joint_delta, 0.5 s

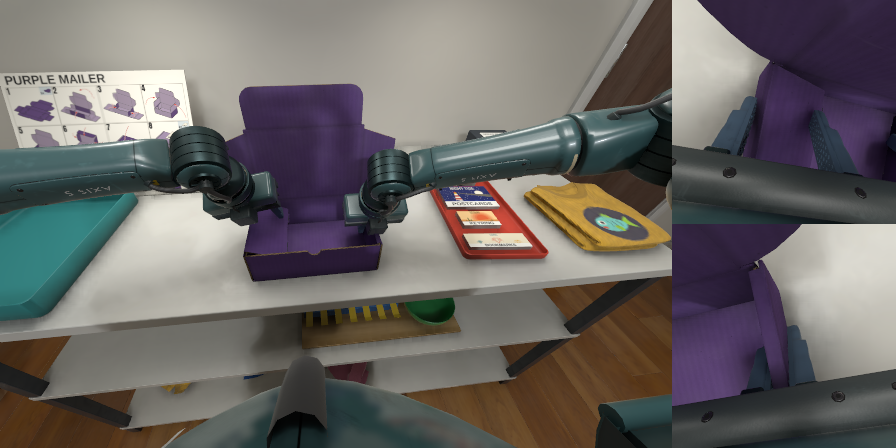R joints 105 34 -113 111 -111 66 -97, 507 -115 819, 46 1 -89, 1 -100 0, 9. L joints 98 39 -97 113 -113 70 -97, 508 96 870, 50 -14 -85, 1 -99 17, 53. Torso joints 257. Base. Head -6 42. Camera 111 -9 1192, 74 -8 -67, -10 -99 0

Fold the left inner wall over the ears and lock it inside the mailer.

R495502493508466491519497 L490468465486468534500487 B500500500
